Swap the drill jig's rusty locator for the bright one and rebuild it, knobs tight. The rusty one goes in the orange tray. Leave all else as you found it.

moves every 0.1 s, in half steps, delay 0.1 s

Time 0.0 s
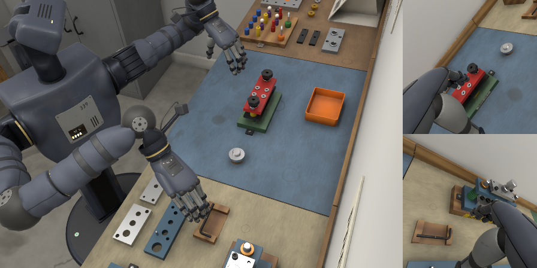C548 R471691371500600500568500427096t515488623i521606624m504606625r487607622l472604602e384666354 L495684486500600500432500573096t515512623i521394624m504394625r487393622l472396602e471693559

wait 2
Li501500500r500511501l500502501
Li502500500m501500500r500542494l502524507
Lm502500500r502564467l506554496
Li502500500r503552448l507561468
Lr502524456l504538454
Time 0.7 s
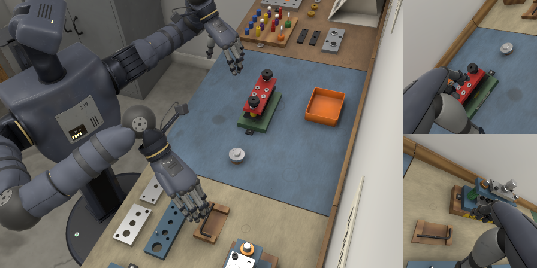C548 R470691371500600500568500427096t515488623i521606624m504606625r487607622l472604602e384666354 L495684486500600500432500573096t515512623i523394624m505394625r488449604l476436606e471693559

Ll502512463
Lr500500495l500500483
Lt500499500i500501500m500501500r500499495
L504508496t500491501i500512501m500509500
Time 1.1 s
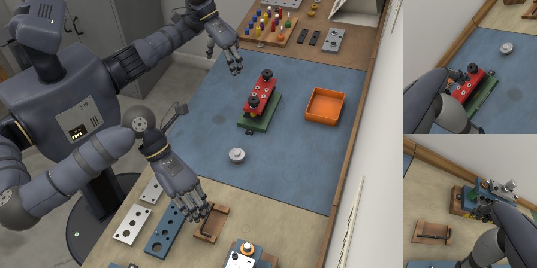C548 R470691371500600500568500427096t515488623i521606624m504606625r487607622l472604602e384666354 L495684486500600500432500573096t515512623i524395624m506394625r490460570l478461562e471693559

L509522488500502500500t500489501i500515501m500512500
L523528471500508500500t500485501i500513500m500512500r500500499e506506494
L541526450500512500500t500487500i500511500m500512500e525498479
L553520433500514500500t500487500i500512500m500512500
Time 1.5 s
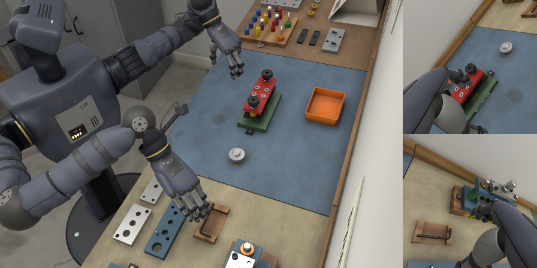C548 R470691371500600500568500427096t515488623i521606624m504606625r487607622l472604602e384666354 L499689481500600500435500576075t515498624i524410625m506407625r490459566l478461560e473693557

L560516425500516500500t500488500i500506500m500512500
L558516427500516498500t500494500i500505500m500505500
L553518433498514498500t500496500i500504500m500505500
L543526448498512500500t500497500i500505500m500505500
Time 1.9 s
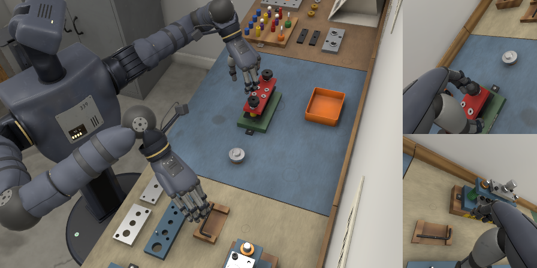C548 R471691371500600500568500427096t515488623i521606624m504606625r487607622l472604602e384666354 L510693467500600501443499582053t515486624i524419625m506418625r490460566l478461560e479687552

L526532469t500497500i500505500
L511532485498502498500t500496500i500505500m501505500
L502524494498502498500t500496500i500505500m501505500
L500516500t500496500i500505500m500505500
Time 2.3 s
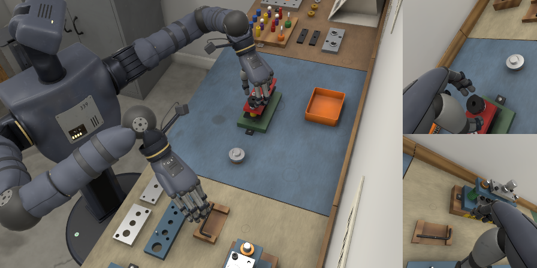C548 R471691371500600500568500427096t515488623i521606624m504606625r487607622l472604602e384666354 L517700459500600500448500586042t515483624i524426625m506424625r490460566l478461560e481685549

Lt500496500i500505500m500505500
Lt500496500i500505500m500505500
Lt500496500i500505500m500505500
Lt500501500i499500500m500505500
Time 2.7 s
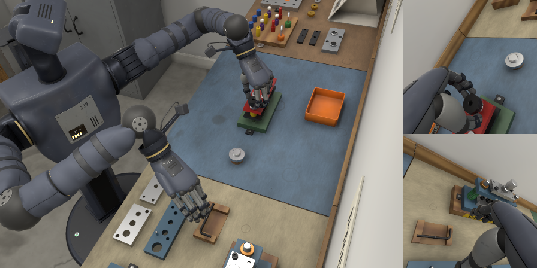C548 R471691371500600500568500427096t515488623i521606624m504606625r487607622l472604602e384666354 L517701459500600500448500586033t515479625i524431626m506431626r490460566l478461560e481685550

Lt501490498i499505498m500504498r500500499l501499499
Lt502473492i498513496m499511495r500500497l501499498
Lt504459484i498521493m499518491l501500497
Lt505458482i498522492m499519491r500500497l501500497
Li497523492m499520491r500500497
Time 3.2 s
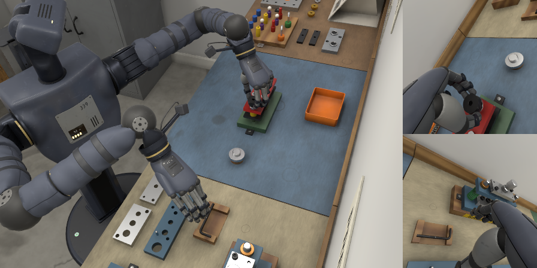C548 R471691371500600500568500427096t515488623i521606624m504606625r487607622l472604602e384666354 L517701459500600500448500586029t515476624i524432625m506432625r490460563l479461557e481685550

Lr500500497l501500497
Lr500500497
Lr500500497l500500498
Lr500499497l500500498
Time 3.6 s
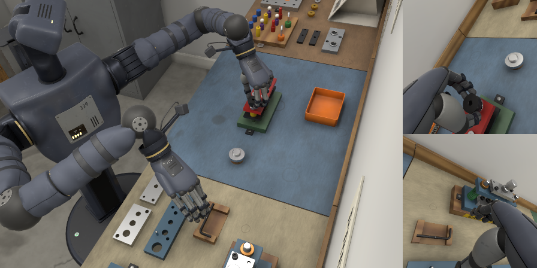C548 R471691371500600500568500427096t515488623i521606624m504606625r487607622l472604602e384666354 L517701459500600500448500586029t514476624i523432625m505432625r490460560l479461554e481685550

hold
Lr500499498l500499498
hold
hold
Lr500499499l500499499
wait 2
Lr499499499l500499500
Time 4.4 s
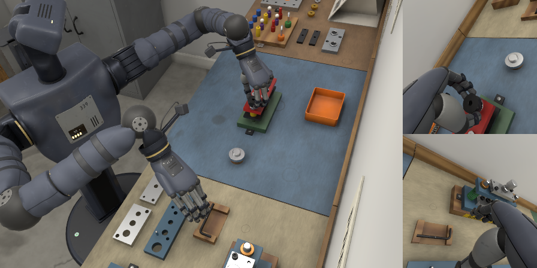C548 R471691371500600500568500427096t515488623i521606624m504606625r487607622l472604602e384666354 L517701459500600500449500586029t514476624i523432625m505432625r490457556l478458551e481685550

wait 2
L500498500500456500500
L500498500502410500500
L498498500500394500500
L498498498500392500500
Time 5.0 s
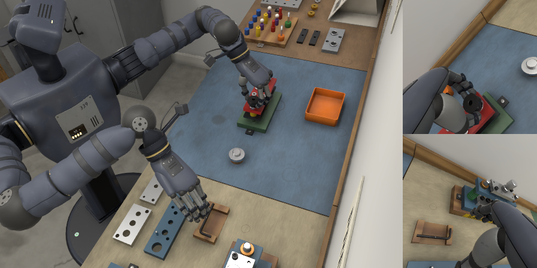C548 R471691371500600500568500427096t515488623i521606624m504606625r487607622l472604602e384666354 L517701459500600500417499556029t514476624i523432625m505432625r490457556l478458551e482683548

L498498498500390500500e535430438
L498498498500390500500t504467488i498519494m500516494e528406427
L498498498502392500500t501487497i499507498m500507498e516390421
L498498498502390502500t500501500i500499500m500499500e502380414
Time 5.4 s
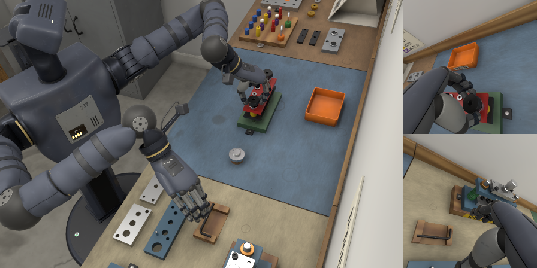C548 R471691371500600500568500427096t515488623i521606624m504606625r487607622l472604602e384666354 L517701459500600499403500477029t514476624i524432625m505432625r490457556l478458551e489669536

L498498500502390502500e489380407
L498500500502390502500e475386405
L498498500502390500500t502492500i500502500m501502500r501502510l501503508e469404402
L498496500500394500500t502490499i500504499m501504499r501503504l501503504e472432413
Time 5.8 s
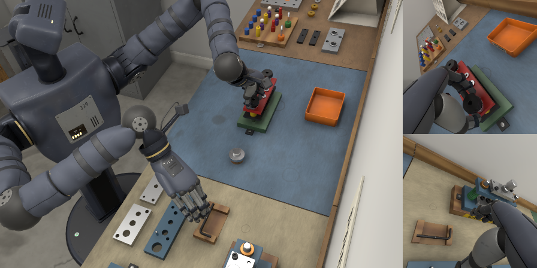C548 R471691371500600500568500427096t515488623i521606624m504606625r487607622l472604602e384667354 L517701459500600500461500408033t513478624i524430625m505430625r490458558l478459553e485639511

L500498500500426500500t501497500i500502500m500502500r500500501l500500501
Lt500502500i499500500m499500500r499497496l500498495
L500498502500532500500t500504500i499498500m499498500r499498497
L498498500498582500500t500504500i500497500m499497500r500499498l500499498
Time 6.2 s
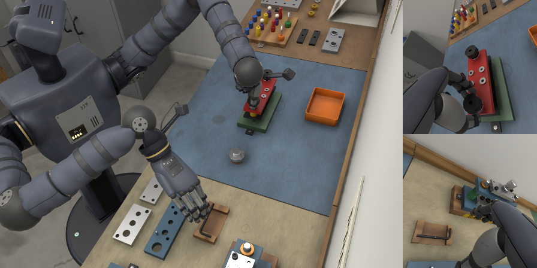C548 R471691371500600500568500427096t515488623i521606624m504606625r487607622l472604602e384667354 L517701459500600500482500402035t513479625i523429626m505429626r490457558l478459552e483635506

L498500500498604500500
L498500502500608500500m500498500r500501500l500500501
L500500502500610500500t501500500i500499500m501499500r500502503l501501504
L500500500500610500500t502500500r500500504l500501503
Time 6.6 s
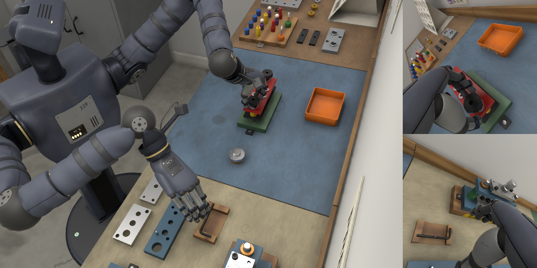C548 R470691371500600500568500427096t515488623i521606624m504606625r487607622l472604602e384667354 L517701459500600500422500437040t513481625i524426626m504426626r490458558l478459552e482638519

L500500500500608500500m501500500r500500504l501502504
L500500500500608500500r500500504l501502503
L498500500500606498500r500500502l501501503e506648578
L498502500500604498500r500500502
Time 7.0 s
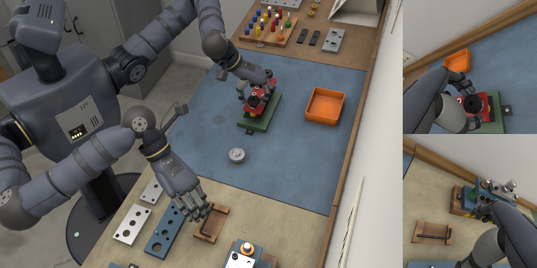C548 R470691371500600500568500427096t515488623i521606624m504606625r487607622l472604602e384667354 L517701459500600500403500525040t515481625i524426626m506426626r490459563l479461557e481666545

L500502500500604500500r500500502l500500502
L500502500502604500500
L500500500502604498500r500501501
L500500500500604500500r500501501
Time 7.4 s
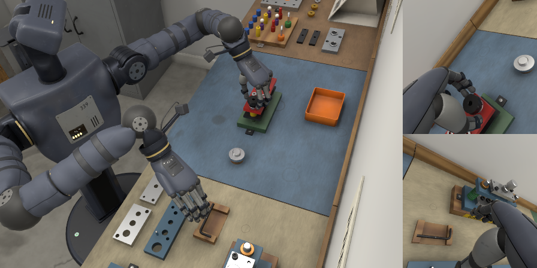C548 R471691371500600500568500427096t515488623i521606624m504606625r487607622l472604602e384667354 L517701459500600500450500586040t515481625i524426626m506426626r490459565l478461559e482687548

L500500502500602500500
L500500502500598500500e500410490
L500498502500598500500
L500500500500600500500
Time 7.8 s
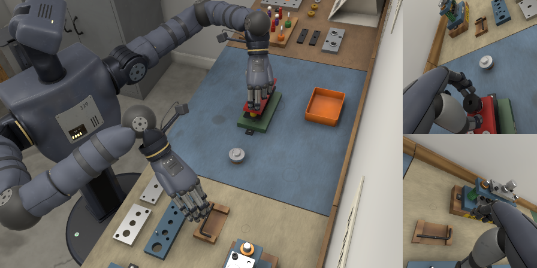C548 R471691371500600500568500427096t515488623i521606624m504606625r487607622l472604602e384666354 L517701460500600501523499597040t515481625i524426626m506426626r490460566l478461559e483670545

L500498498498604500500t500494500i500506500m501506500
L498498496498608500500
L498500496498598500500
L498502498498560500500t501492498i499504499m500504498
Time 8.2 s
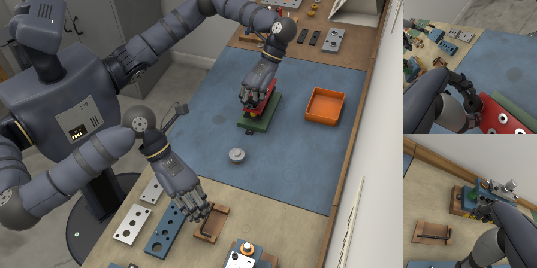C548 R471691371500600500568500427096t515488623i521606624m504606625r487607622l472604602e384666354 L517701459500600501580499560033t515478625i524430626m506430626r490460566l478461559e487658532

L500500500500512500500t501479494i499509497m499508496r500500497l501499498
L500500502500452500500t501472491i499511496m499510495
L498500502500410500500t500476493i499510497m500509497r500500497l501499497
L498498502500396500500t500482495i499509498m500507498r500500497
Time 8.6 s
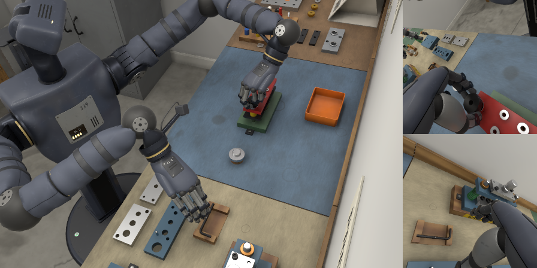C548 R471691371500600500568500427096t515488623i521606624m504606625r487607622l472604602e384666354 L517701460500600500568500574029t514476624i524431625m506431625r490460563l479460557e486659535

L498500502500396500500t503479494i498510498m500510497l500500498
L498500500500400498500t504478494i498511498m500512497r500500497l500500498
L498500498500404498500i498512497m500512496r500500497l500500498
L498500498500404500500t505479494i498511497m500511496l500499498
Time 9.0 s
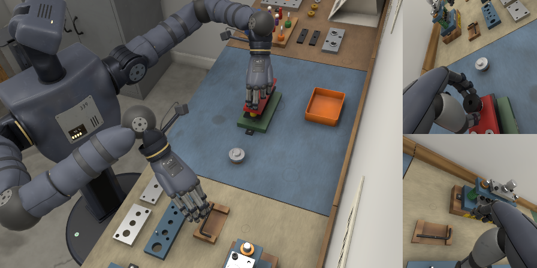C548 R471691371500600500568500427096t515488623i521606624m504606625r487607622l472604602e384666354 L517701460500600501507499600030t513475624i524431625m506431625r490460560l479460555e482672547

L498500498500400500500t505481495i498510498m499510497r500499497l500499498
L498500498500398498500t505483495i498508498m500509497l500499498
L498498498500396498500t504483496m500507498l500499498
L498498500502396500500t504483496i499507498r500499499e492396504
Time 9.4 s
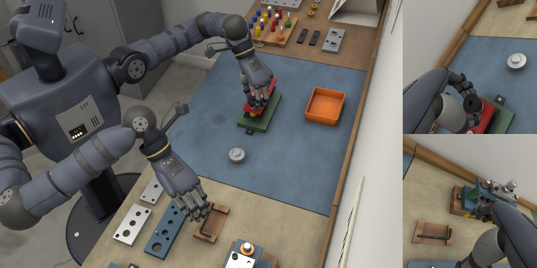C548 R471691371500600500568500427096t515488623i521606624m504606625r487607622l472604602e384666354 L517701459500600499429500570030t514476624i523431625m506431625r490459557l478459552e482685548

L498498500502396500500t504482496i499508498
L498500498502394500500i499509498m500508498r499499499
L498500500502392500500r499499499
L498498498502392500500
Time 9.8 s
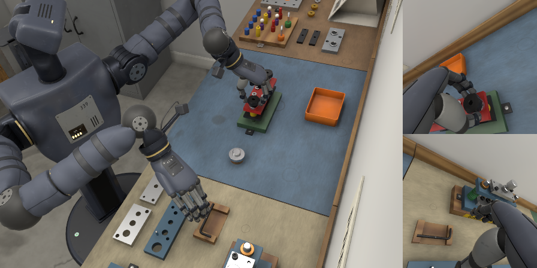C548 R471691371500600500568500427096t515488623i521606624m504606625r487607622l472604602e384666354 L517701460499600500400499498030t515476624i524430625m506431625r490458556l478458551e480652540

L500500498500390500500
L500500500500390500500t502485496
L500500500500390500500
L500500498500390500500t502486496i499508498m500507497
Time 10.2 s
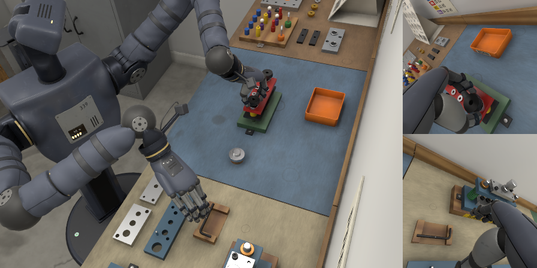C548 R470691371500600500568500427096t515488623i521606624m504606625r487607622l472604602e384666354 L517701460500600500435500424030t515476624i524430625m506431625r490457556l478458551e480634516

L500500500500390500500t502486497m500507498e512490419
L500500500500410500500t501492499i499504499m500504499
L500498500500448500500t500499500i499500500m500501500
L500498500500480500500t500501500i500499500m500499500
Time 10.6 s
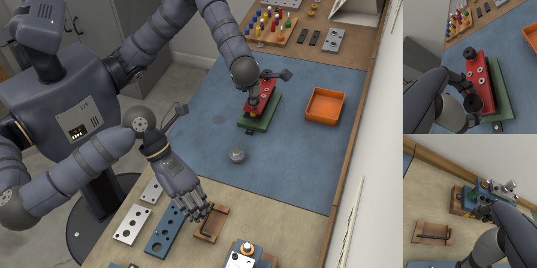C548 R471691371500600500568500427096t515488623i521606624m504606625r487607622l472604602e384666354 L517701459500600500493500400031t515476624i524430625m506430626r490457556l478458551e482633503

Lt500503500i500498500m500498500
Lt501503500i500496500m500497500
L500500500t501503500m500497500
Li500498500m500497500r500500501l500500501
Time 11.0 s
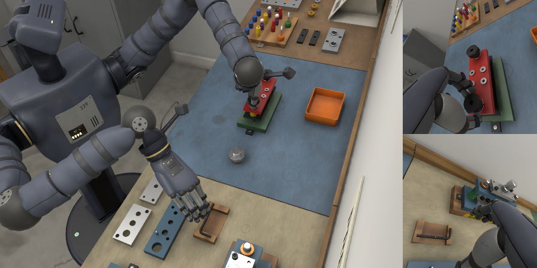C548 R471691371500600500568500427096t515488623i521606624m504606625r487607622l472604602e384666354 L517701459500600500495500400037t515479624i524427625m506427626r490457556l478458551e482633503

Lt500501500r500500503l501502503
Lr500501503l501502505
L498502502r500502506l500501503
Lr500501504l500500502
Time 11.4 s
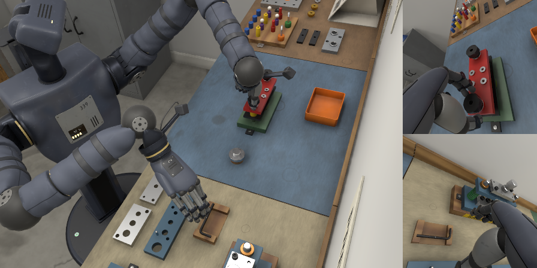C548 R471691371500600500568500427096t515488623i521606624m504606625r487607622l472604602e384666354 L517701459500600500495500400040t515481624i524425625m506425626r490458559l479460555e482633503

L500500500r500500504l500500502
Lr500500502
Lr500500502
L500500500500504500500r500500502l501500502
L500500500500540500500r500500502
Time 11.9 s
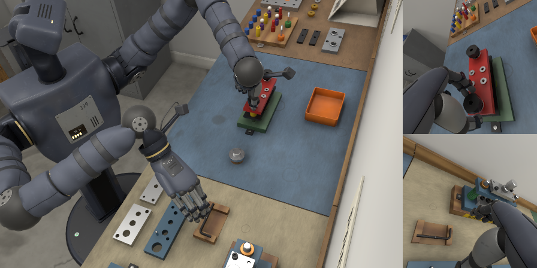C548 R471691371500600500568500427096t515488623i521606624m504606625r487607622l472604602e384666354 L517701459500600500495500400040t515481624i524425625m506425626r490459564l478460557e482633503

L500500502500584500500
L498498502500604500500r500501501l500500501e494514578
L498498502500608500500
L500500500500608500500
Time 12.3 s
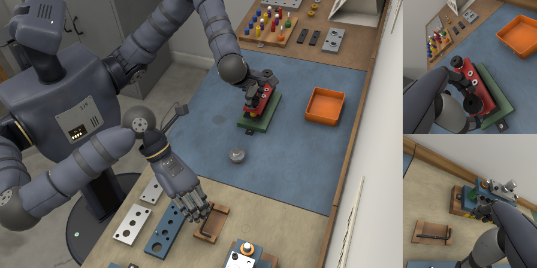C548 R470691371500600500568500427096t515488623i521606624m504606625r487607622l472604602e384666354 L517701460500600500445500416040t515481624i524425625m506425626r490459566l479460559e481634513

R500500500 L500500500500608500500
L500500500500610500500
L498500502500608500500
L500500502500606500500
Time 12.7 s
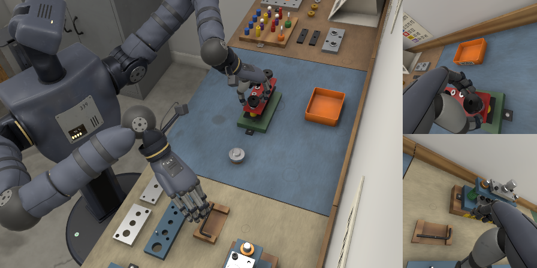C548 R470691371500600500568500427096t515488623i521606624m504606625r487607622l472604602e384666354 L517701460500600500400500495040t515481624i524425625m506425626r490460566l478460559e480655542

L500502500500606500500
L500502498500604500500
L500502498500604500500
L500502500502604498500e506562492
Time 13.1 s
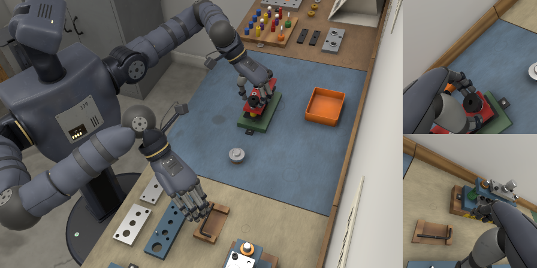C548 R471691371500600500568500427096t515488623i521606624m504606625r487607622l472604602e384666354 L517701460499600499420500560040t515481624i524425625m506425626r490460566l478460559e482681549

L498500500502604498500
L498500502500602500500
L500500504500598500500e494394496
L502500502500596498500
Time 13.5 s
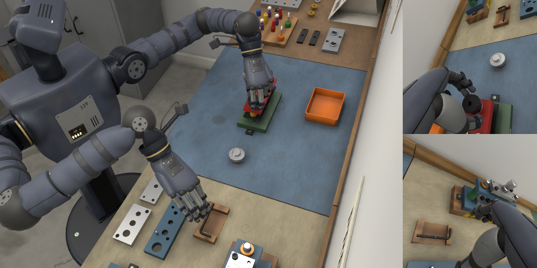C548 R470691371500600500568500427096t515488623i521606624m504606625r487607622l472604602e384666354 L516701460499600501487499599040t515481624i524425625m506425626r490460566l478460559e482682548

L500498498500600500500
L500498498498604500500t500495500i499505500m500506500
L500500496498608500500
L500500498498598502500t500495500i500505500m500506500
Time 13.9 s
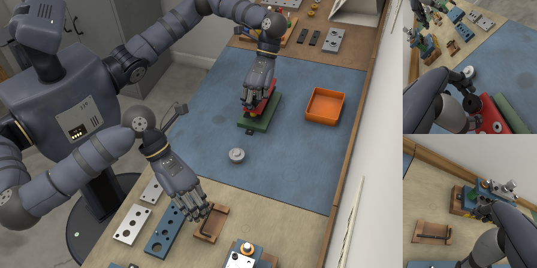C548 R470691371500600500568500427096t515488623i521606624m504606625r487607622l472604602e384666354 L517701460500600501559499581039t515480624i524426625m506426626r490460566l478460559e485660538

L498500498500560502500i500501500m500502499
L498500500500512500500t500484496i499507498m500507497r500500498l501500499
L498500502500452498500t501471490i498513496m499512495r500500497l501500497
L498500502500408498500t501470489
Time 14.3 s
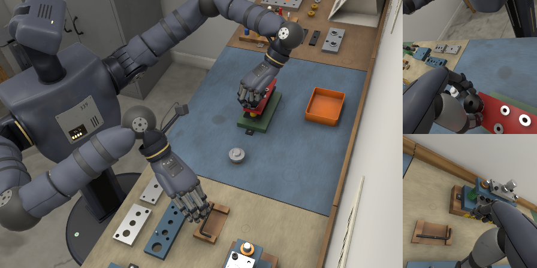C548 R471691371500600500568500427096t515488623i521606624m504606625r487607622l472604602e384666354 L517701459500600500588500547032t516478625i524431625m506431625r490460566l478460559e489654526

L500500502500396500500t502471491i499513497m499513496r500500497
L500500500500398500500t502473492r500500497l501500498
L498500500500402500500t503475492m500514495l500500498
L498502500500406500500t502479494i498511497m500512496r500500497l500500498
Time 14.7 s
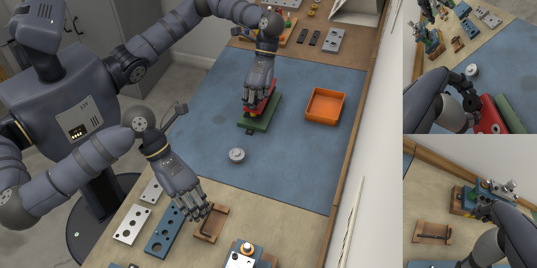C548 R470691371500600500568500427096t515488623i521606624m504606625r487607622l472604602e384666354 L517701460500600501525499597029t514475624i524431625m506430625r490460562l479460556e482671547

L500502498500408500500t503483496i499508498m500510497l500500498
L500500498500406500500t503486497i499506499m500508498r500499497l500499498
L500500500500402500500t503488497i499505499m500507498l500499498
L500500500502400500500t503488497i499504499m500506498r500499498l500499498
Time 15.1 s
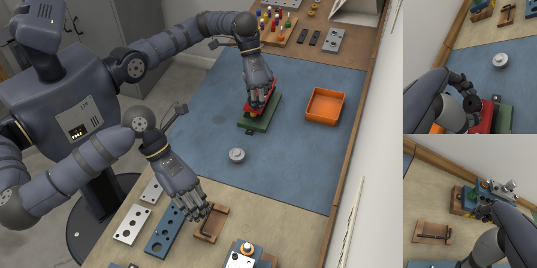C548 R470691371500600500568500427096t515488623i521606624m504606625r487607622l472604602e384666354 L517701460500600500464500593030t514476624i524432625m506430625r490460559l479460553e483690547

L500500500502400500500r500499498
L500500502500400500500t502485497i499506499m500507498l500499499e476338501
L500500502500400502500t502479495i499509498m499510497r500499499
L500500500500396502500t502478494i499511497m499511496r500498499e487342433
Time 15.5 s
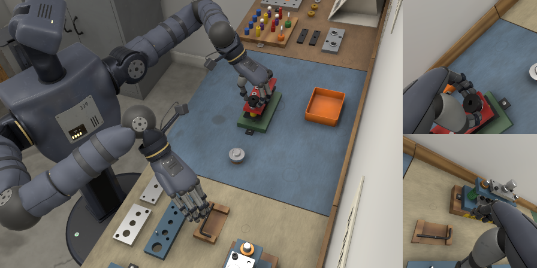C548 R470691371500600500568500427096t515488623i521606624m504606625r487607622l472604602e384666354 L517701460500600500406500535031t516476624i524430625m507430625r490459557l478459551e479660546

L500500500500392500500
L500500502500390500500t501481495m500511497
L500500502500390502500t501482495i498509498m500510497
L500500502500390502500m500509497
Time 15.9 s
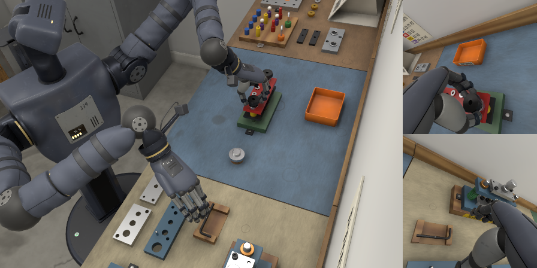C548 R470691371500600500568500427096t515488623i521606624m504606625r487607622l472604602e384666354 L517701459500600500406500465030t516476624i524431625m506430625r490457556l478458551e478640530

L500500502500390500500t501482495
L498500502500392500500t501483495i499508498
L498500502500398500500t501487497i499506499m500506498
L498500502500432500500t500495499i500502499m500502499
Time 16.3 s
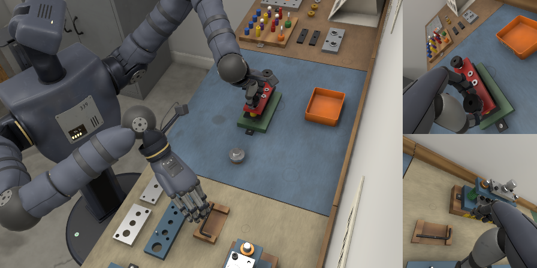C548 R471691371500600500568500427096t515488623i521606624m504606625r487607622l472604602e384666354 L517701459500600500463500407030t516476624i524431625m507430625r490457556l478458551e479631507

L498500502500478500500t500501500i500499500m500499500
L498500502500536502500t500502500i500498500m500498500
L498500502498586502500t500503500i500497500m500497500
L498498500498608500500t499502500i500496500m500496500
